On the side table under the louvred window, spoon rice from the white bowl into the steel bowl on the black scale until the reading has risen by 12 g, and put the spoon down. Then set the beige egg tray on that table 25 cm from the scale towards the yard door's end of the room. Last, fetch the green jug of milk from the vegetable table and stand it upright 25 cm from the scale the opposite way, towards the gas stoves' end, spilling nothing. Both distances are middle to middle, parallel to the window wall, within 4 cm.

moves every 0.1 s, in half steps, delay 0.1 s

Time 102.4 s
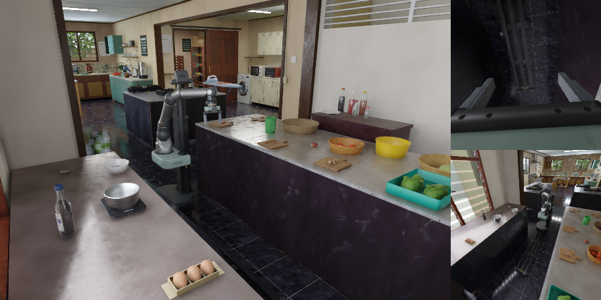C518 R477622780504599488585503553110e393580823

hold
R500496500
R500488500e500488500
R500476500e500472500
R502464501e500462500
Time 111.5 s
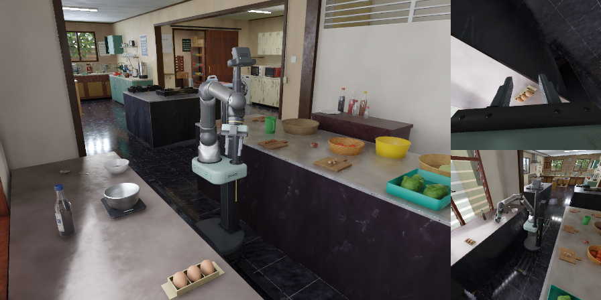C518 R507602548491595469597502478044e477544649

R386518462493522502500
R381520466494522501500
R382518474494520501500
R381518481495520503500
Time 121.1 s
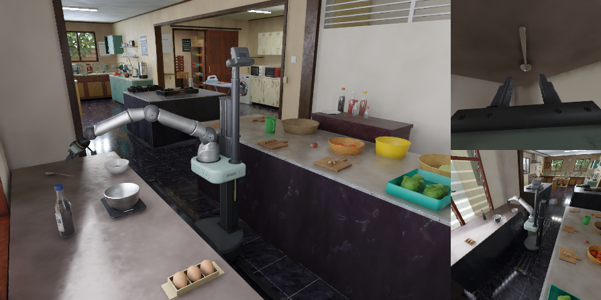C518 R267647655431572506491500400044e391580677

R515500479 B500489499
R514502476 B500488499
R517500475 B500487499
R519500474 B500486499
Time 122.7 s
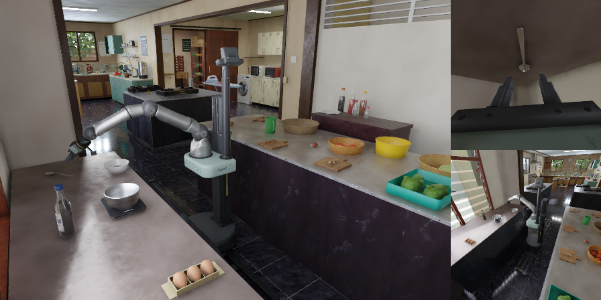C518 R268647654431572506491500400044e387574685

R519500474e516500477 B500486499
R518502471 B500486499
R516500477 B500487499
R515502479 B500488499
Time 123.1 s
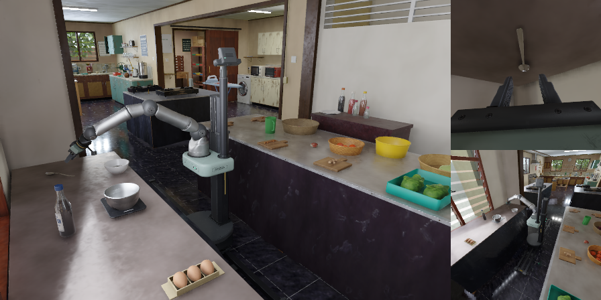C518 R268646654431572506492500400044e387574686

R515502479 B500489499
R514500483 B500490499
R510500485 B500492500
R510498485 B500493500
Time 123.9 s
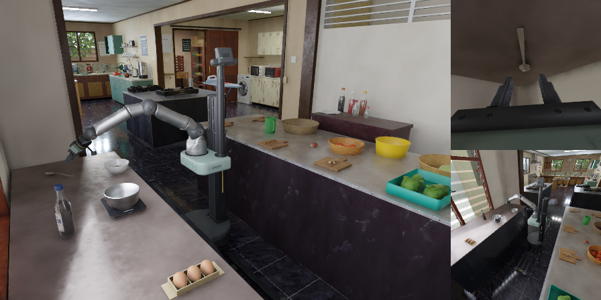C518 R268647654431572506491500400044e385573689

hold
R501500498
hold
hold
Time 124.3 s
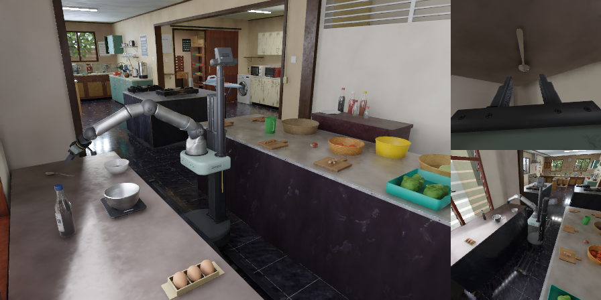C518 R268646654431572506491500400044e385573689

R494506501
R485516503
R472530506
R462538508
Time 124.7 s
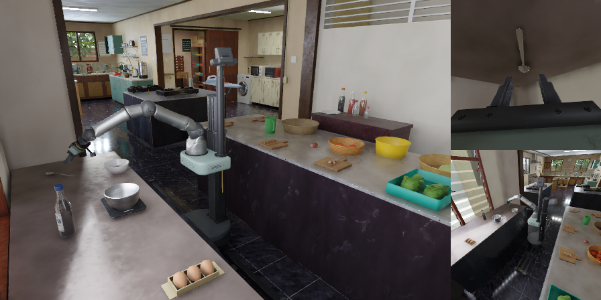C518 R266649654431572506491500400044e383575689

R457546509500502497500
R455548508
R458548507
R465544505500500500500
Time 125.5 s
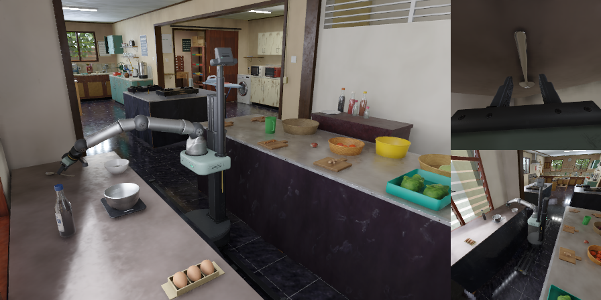C518 R252667657432573507490500401044e370598692

R496522502
R497520500
R498516499
R498510499
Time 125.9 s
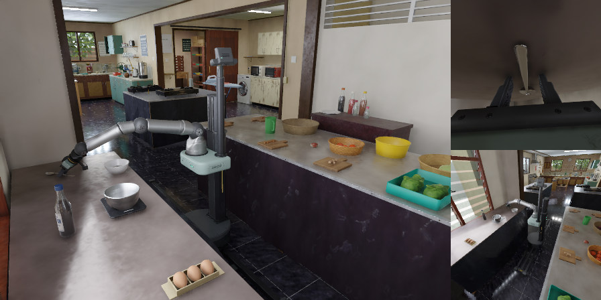C518 R251671657432573507490500401044e369602691

hold
R498512499
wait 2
R498506499500500497477
R498502499500500497464
R499502502500500500500
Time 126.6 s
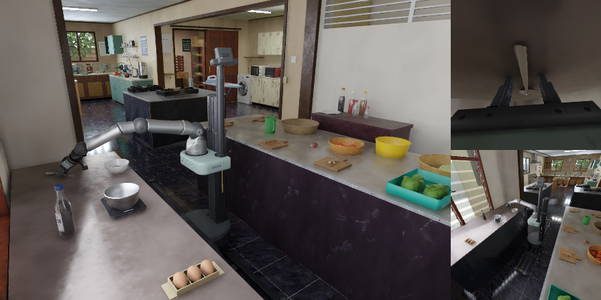C518 R251671657432573507490500401030e369603691

hold
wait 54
R500500500
R500496500
R502486501
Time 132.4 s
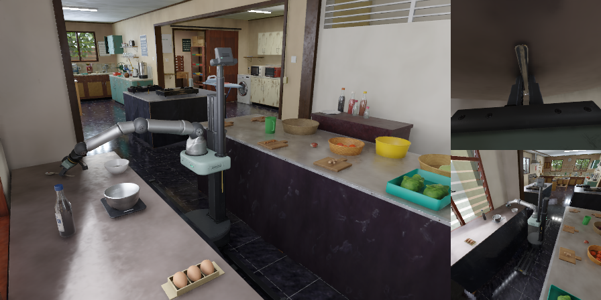C518 R251671657432573507490500401008e369602691

R506474502498502499500
R512462504500504497500
R519450508499506494500
R528436513499508492500
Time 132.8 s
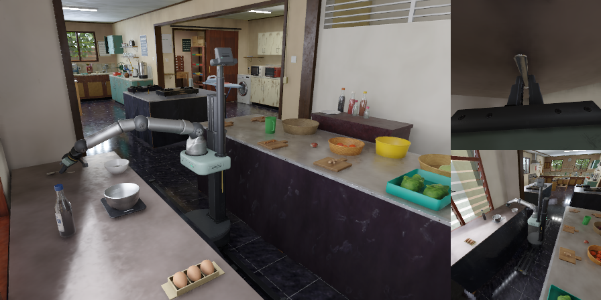C518 R252666658433574508488500401008e370598692

R535426518497510487500
R541428520497512485500
R550436525497514485500
R557448528497518485500
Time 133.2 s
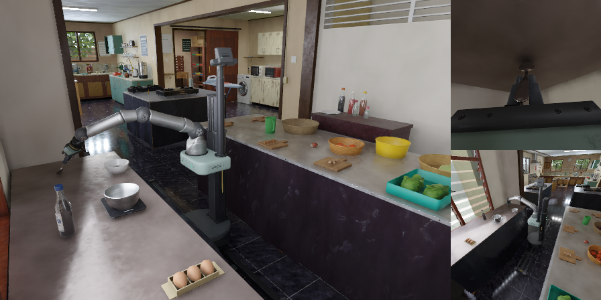C518 R258653661439579510482499402009e374585695

R564460529495520483500
R569474532495522483500
R574482536495524483500
R575486538494524482500
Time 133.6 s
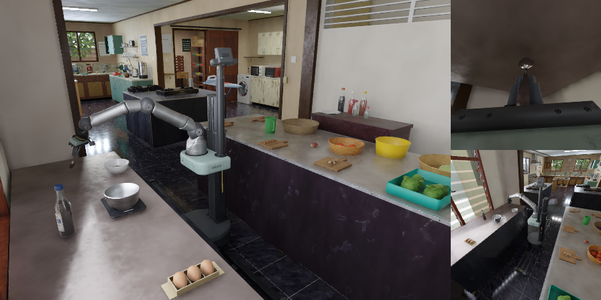C518 R273642668452586516467499406008e381570698

R573486541494524482500
R571486542494524485500
R571486539494524485500e535458518
R570486541494524482500e532462518
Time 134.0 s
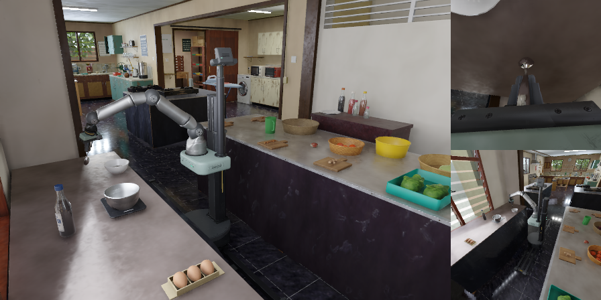C518 R290638676466592519450499413008e388559703

R567488541494524482500
R567488544494524482500
R567488544494524482500
R560488541494522485500
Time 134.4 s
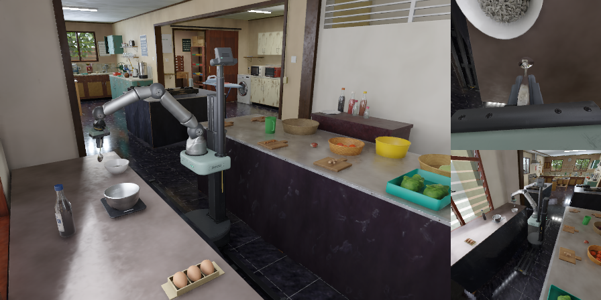C518 R305635685481596519436502423008e396550708

R551490536496518486500
R540494527496514489500
R526496519498510493500
R515498510
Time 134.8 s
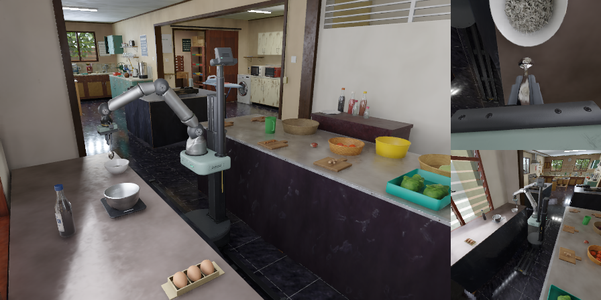C518 R317633693493598516426506433008e401545714

hold
hold
hold
B500504500
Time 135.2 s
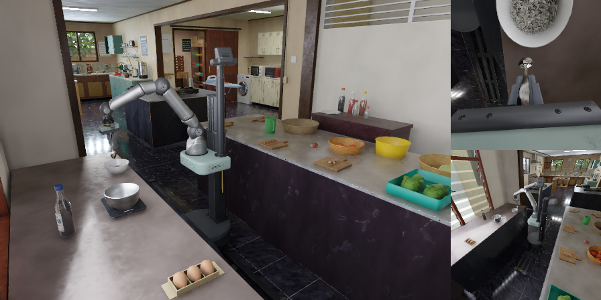C518 R319633694495599516425507435008e402544714

B500514500
B500529499
R501498498 B500542499
B501552499
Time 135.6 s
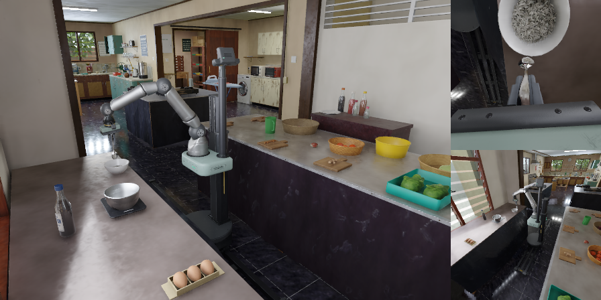C518 R324633687495599516425507435008e405544709

B501556499
B500556499
B500551499
B500541499
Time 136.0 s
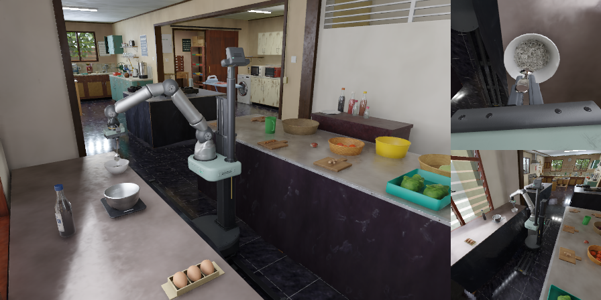C518 R337633668495598517424507435008e419544690

B500528499
B500513499
hold
hold
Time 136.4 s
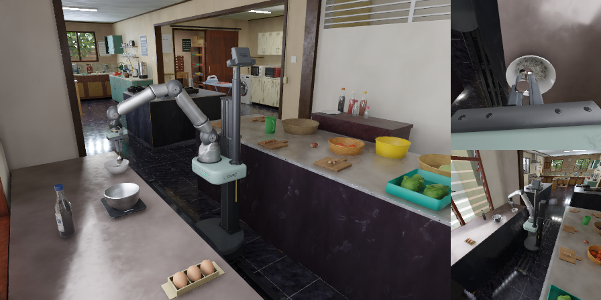C518 R343633659495598517424507435008e426544679

hold
hold
hold
R498496493500500503500
R494492485502500507500
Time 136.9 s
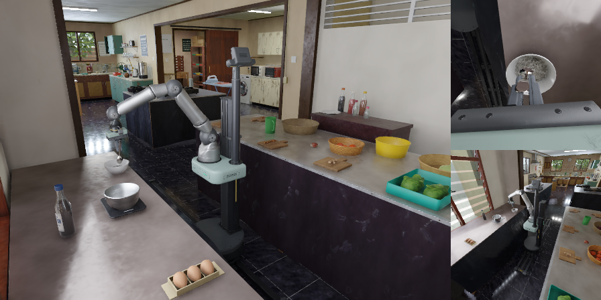C518 R343633660495599517424507435008e426544679

R489488473504498514500
R483488463508496519500
R478500454511490522500
R472518449514484524500
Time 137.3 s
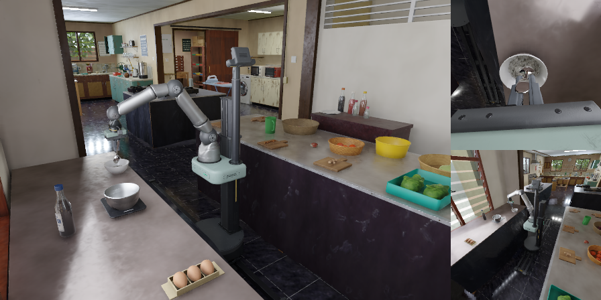C518 R341631654485597520425502434008e428544676

R470536445516480525500
R470548442517478524500
R467552442518476522500
R468552441518474525500
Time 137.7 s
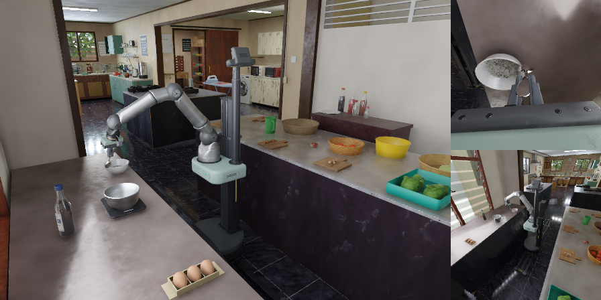C518 R334638642465590527435498424008e427549666

R470550445517476524500
R475550449515478520500
R480548461513484516500
R489544473508490512500
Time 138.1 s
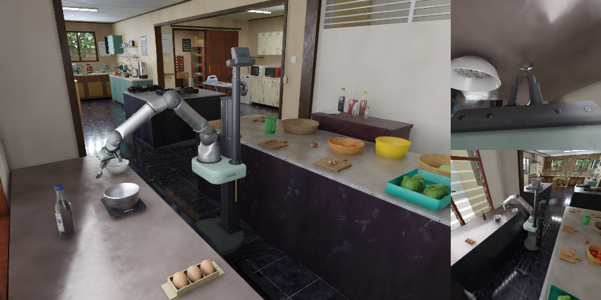C518 R327649630446579530450499413008e426558653

R496542486
R503538497
R505534497500498500500
R505532497
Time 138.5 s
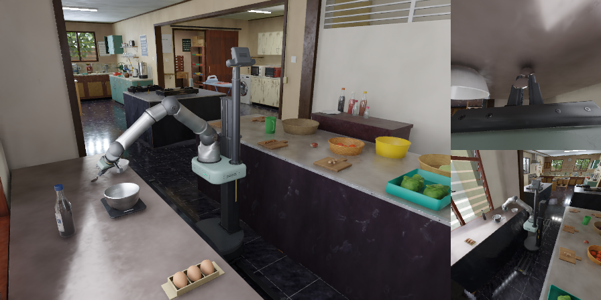C518 R326658627441574531454500411008e426564646

R506530499
R507528498
R507524498
R505522497
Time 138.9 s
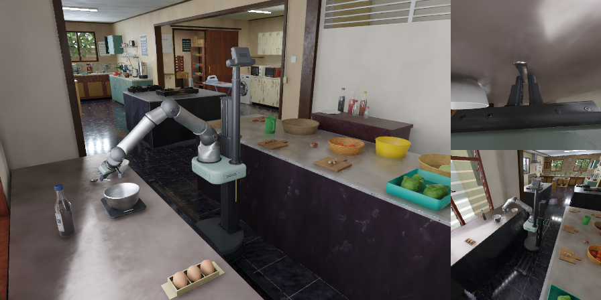C518 R327665626441574531454500411008e425567643

R504520498
R504518498
R503514500
R501510498500500500514
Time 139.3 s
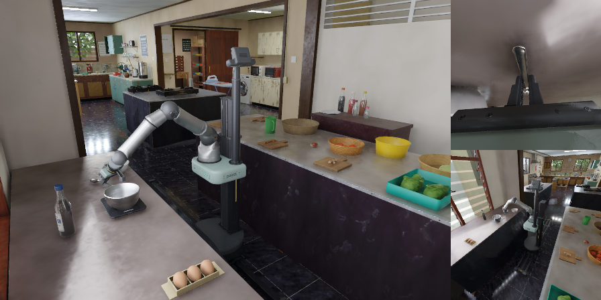C518 R328670625441574531455500411008e425569641

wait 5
R500502500
hold
hold
hold
R500502500500500500478
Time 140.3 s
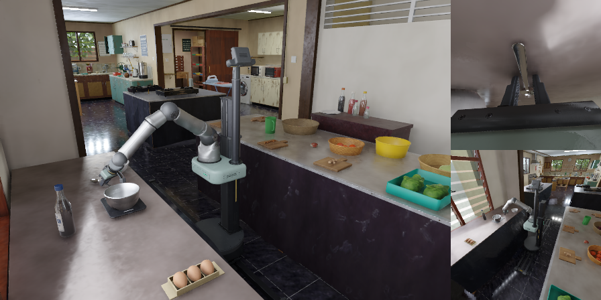C518 R328671625441574531454500411022e425570641

hold
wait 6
R500500500
R500496500
R500488500
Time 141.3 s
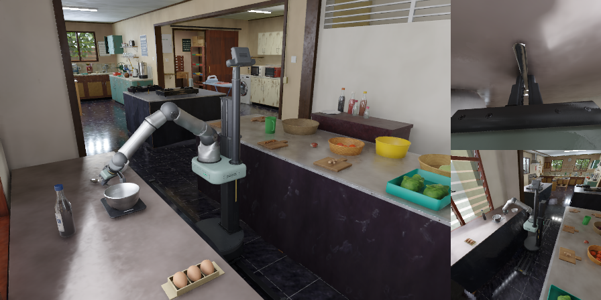C518 R328671625440574531454500411007e425570641

R499478502
R502466501498502499500
R502450501497504495500
R502436504495504491500
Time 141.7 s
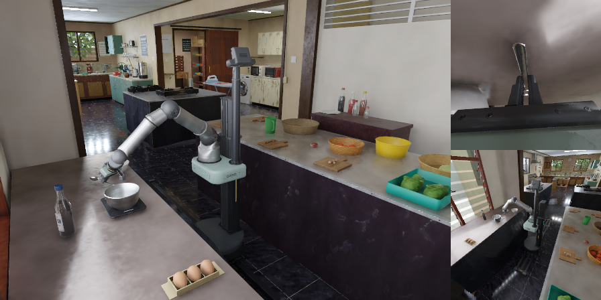C518 R328666625441575531454500411007e426567643

R503426505493506489500
R507424511493510487500
R509426518491512485500e502464542
R513434528490512484500e503464544
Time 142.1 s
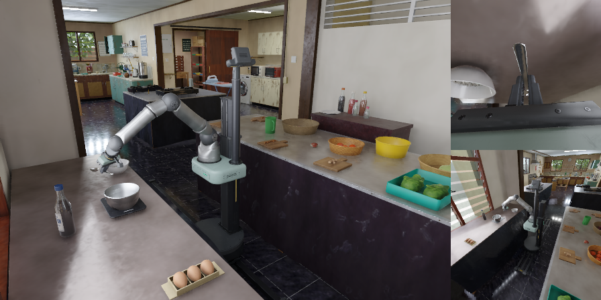C518 R329651627449581530449500414007e425559652

R518442538488514483500e501466550
R521454550488518480500e500468551
R524464556486518479500e501470550
R523472557486518479500
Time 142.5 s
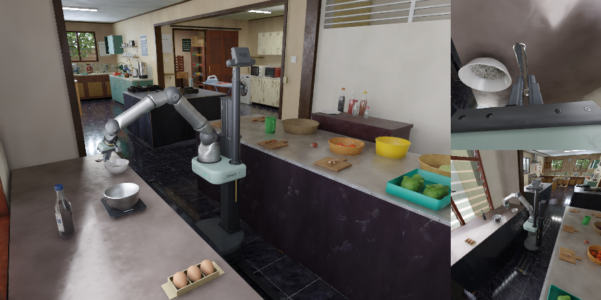C518 R333638635464589527440499420007e426551663

R525482559488518480500
R523494560489516481500
R522502562491514480500
R519508556491512480500
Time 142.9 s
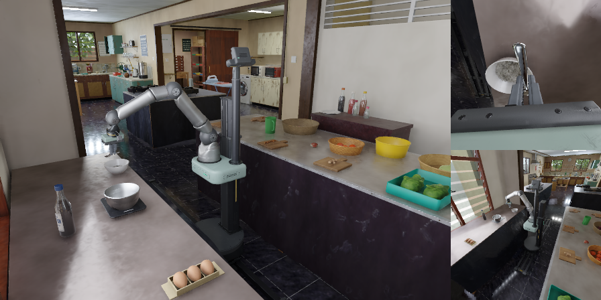C518 R339634648481596521430502428007e426546673

R518510548493510484500
R512508536494508488500
R508504525496506492500
R504504514
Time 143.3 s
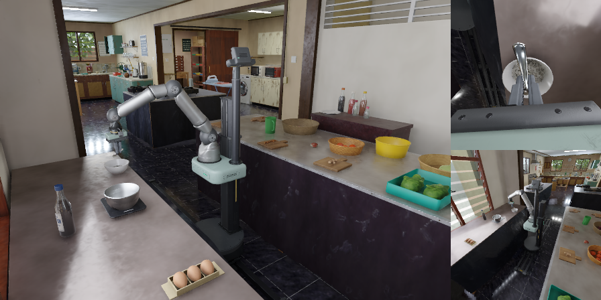C518 R343635658494599516425506434007e425545679

hold
R500500500500500500500
hold
hold
hold
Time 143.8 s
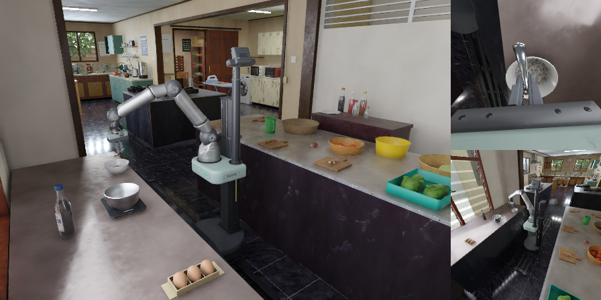C518 R343636660496599515425507435007e425544680

R501500498498498496500
R506502499498496490500
R510506500497490485500
R514508499496486479500
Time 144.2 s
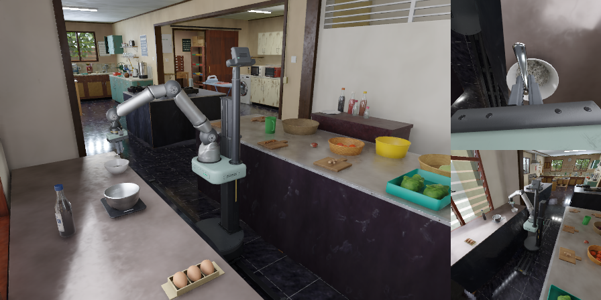C518 R344636660501599514427510433007e424545681

R514508499493484474500
R517510498491484472500
R516510500493484471500
R514510499493482471500
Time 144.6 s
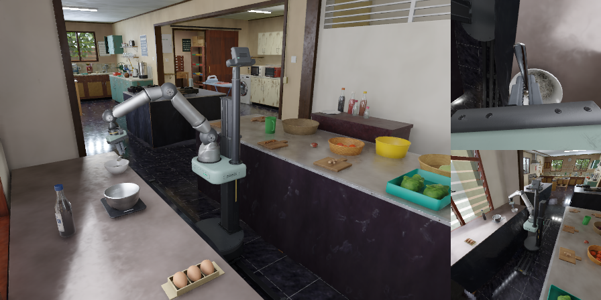C518 R348638660519598509438519424007e418548682

R511514499496482473500
R508514499496484476500
R506518499499486482500
R502520501503486487500
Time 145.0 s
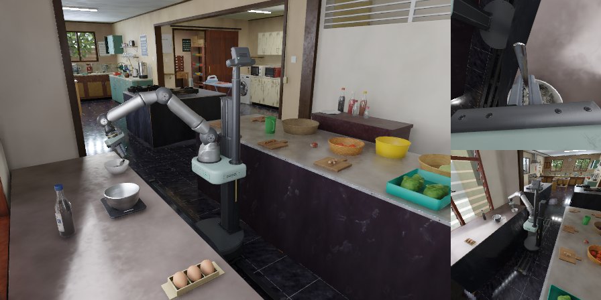C518 R350641659536593509453527416007e410555683

R499520502506488492500
R497522503508488496500
R496522505508488496500
R495520503508488496500
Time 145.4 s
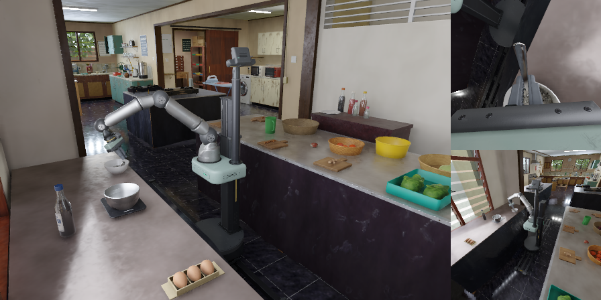C518 R350646660540590517464533413007e406560680

R495520503510490498500
R496520502511490499500
R493518499513492503500
R490518500515494504500
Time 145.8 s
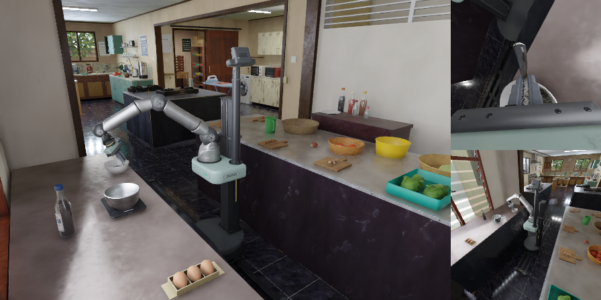C518 R348650660540588528471540413007e403564677

R488516498515494507500
R487516500517496508500
R487512497514498511500
R485512496510500513500
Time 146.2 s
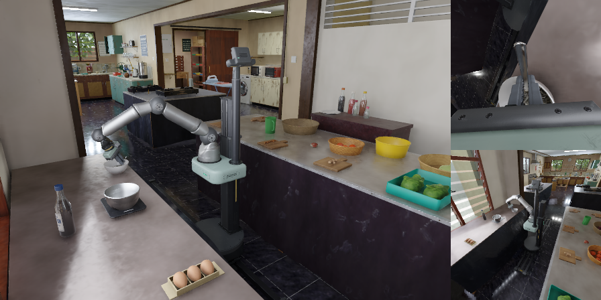C518 R346653660534585539471549418007e402568672

R485512496507504513500
R484512495506506512500
R484510495503508515500
R487508494499510520500
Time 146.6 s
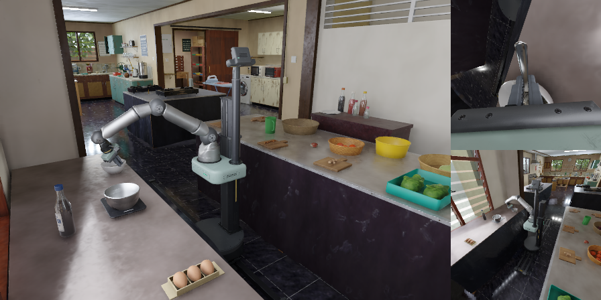C518 R342656659527586544463551422007e403570668

R489506494494514523500
R489504494490516525500
R489502494489518527500
R492502494489518527500
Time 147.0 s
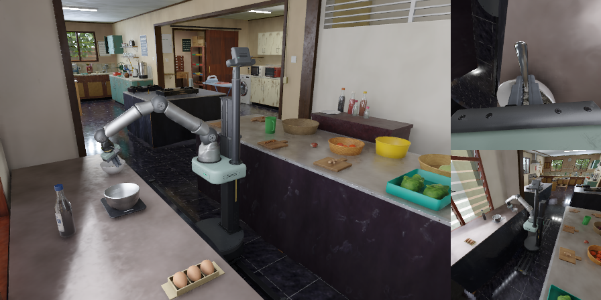C518 R340657658515592537446539425007e406566668

R494500495489516527500
R495498496489516527500
R495498496489516530500
R497496497489516530500e538468497
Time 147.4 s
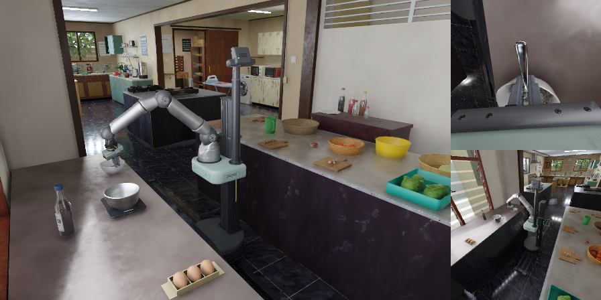C518 R338657657500596528431520431007e412558670

R497496500491514527500
R498496499498510524500
R500496500505506522500
R503496503511504519500
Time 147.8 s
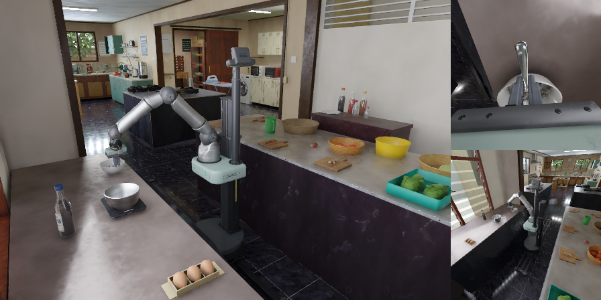C518 R338656657482595526422503437007e419552669

R506496505516502518500
R507496503522500518500
R509494502523500519500
R509494502523500519500
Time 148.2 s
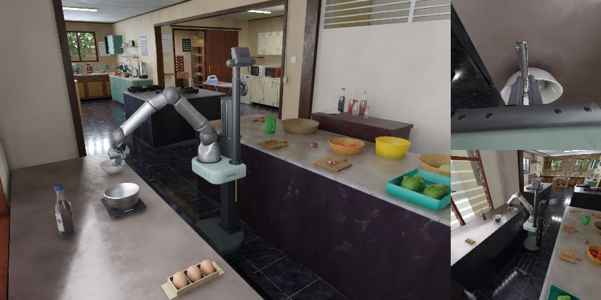C518 R339655658470587538421500438007e425552662

R510492500523500519500
R508492499525500520500
R509492502523500519500
R506492502520500516500
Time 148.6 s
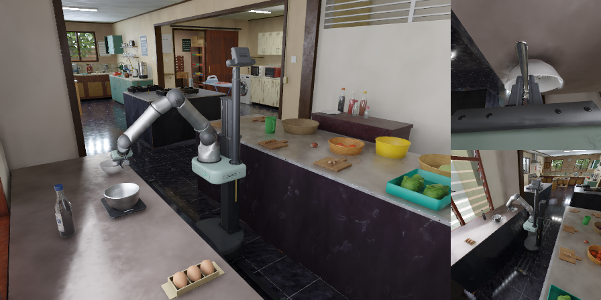C518 R341654658458574553421500438007e432554652

R505494504516502513500
R504496501512502507500
hold
hold
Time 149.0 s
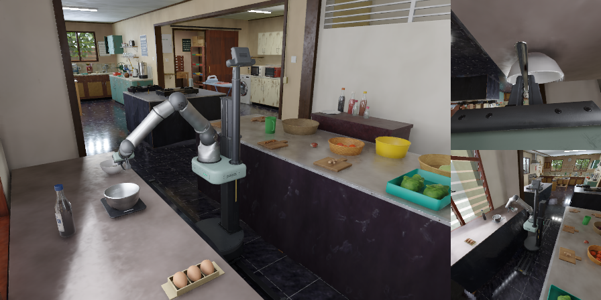C518 R342653658453564561421500439007e436558645

R499500502
hold
hold
hold
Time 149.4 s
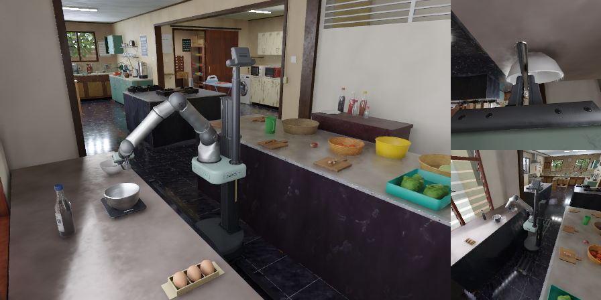C518 R342653658453564561421500439007e436558645

hold
R500502503
hold
hold
hold
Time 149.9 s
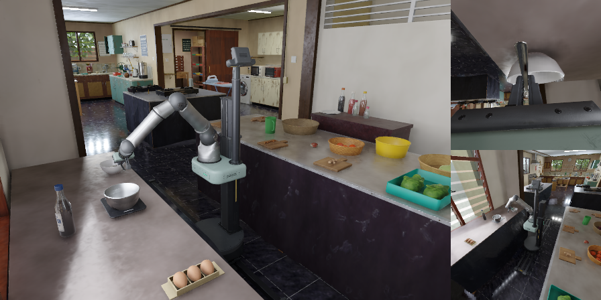C518 R342653658453564561421500439007e436558645

R502496494500498500500
R504492488500496500500
R508488478498494499500
R511484470497492497500
R515478459497490497500
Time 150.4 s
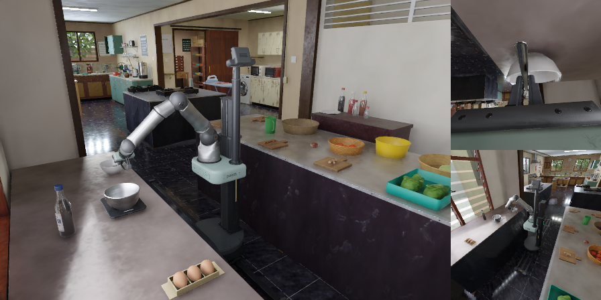C518 R343651656452565559423500437007e438557646

R521476448497486497500
R531478440497484497500
R537482438497484497500
R542486431498482499500
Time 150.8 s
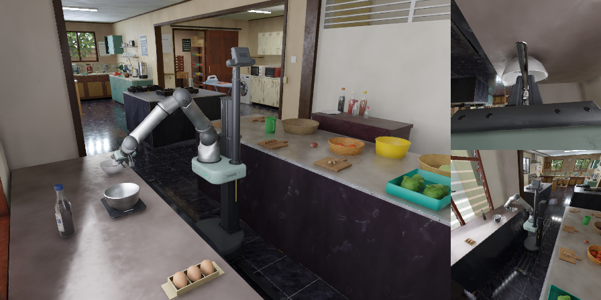C518 R348647645448567552429500429007e443552648

R548490431498480499500
R553494427498480499500e539492496
R556498427500480497500e538496492
R556498427501480498500
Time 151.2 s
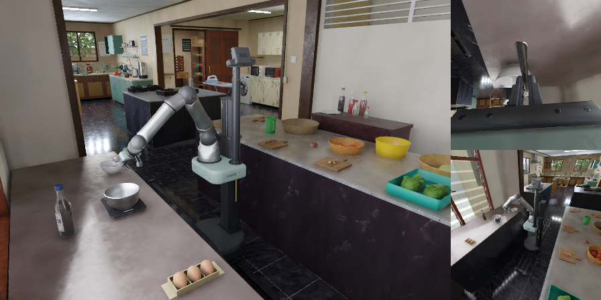C518 R358644629442569543440500420007e451550648

R557498430500480500500
R555498429498480499500
R555498429498480499500
R555498429500480500500
